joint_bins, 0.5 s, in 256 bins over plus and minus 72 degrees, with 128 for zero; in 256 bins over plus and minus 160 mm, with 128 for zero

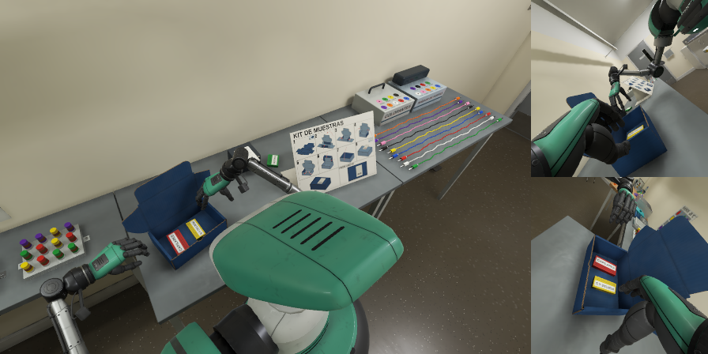R joints 44 35 -24 108 64 -89 -27, 507 -144 924, 6 -7 -100, 43 90 -4, 96, tips 15 -9 124, 21 100 126, 4 103 126, -13 104 122, -28 102 103. L joints 35 37 -12 84 118 -87 -75, 489 164 931, 0 -67 -74, 2 74 -67, 26, tips 15 -26 124, 21 -67 125, 4 -67 125, -13 -68 122, -27 -70 109. Torso joints 228. Base. Camera -56 194 1752, 47 -50 -73, -70 -71 3

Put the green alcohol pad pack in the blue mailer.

107 145 149 136 102 138 163 253 128 128 128 128 128 128 128 128 128 128 128 128 128 128 128 128 128 128 128 128 128 128 67 128 128 128 128 128 128 128 128 128 128 128 128 128 128 128 128 128 128 128
